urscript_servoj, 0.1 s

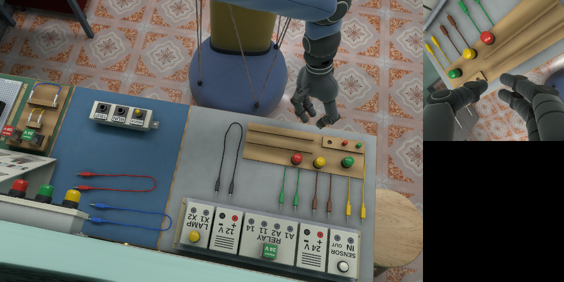R joints 116 4 -109 118 -59 -4 -22, 608 208 97, 26 19 -95, -66 -68 -32, 18, tips 0 -21 177, 15 20 178, -15 19 178. Torso joints 573. Base. Camera 1008 -26 949, -34 -5 -94, -9 100 -2
servoj([2.0211, 0.0759, -1.8960, 2.0598, -1.0380, -0.0619, -0.3805])
rq_move(224)
set_thumb([0.000, -0.021, 0.177])
set_index([0.015, 0.020, 0.178])
set_middle([-0.015, 0.019, 0.178])
set_torso([0.573])
set_base([0.000, 0.000, 0.0000])

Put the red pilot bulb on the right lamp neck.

servoj([1.9929, 0.0000, -1.8754, 1.9792, -1.0340, -0.0664, -0.3719])
set_base([0.000, 0.000, -0.0002])
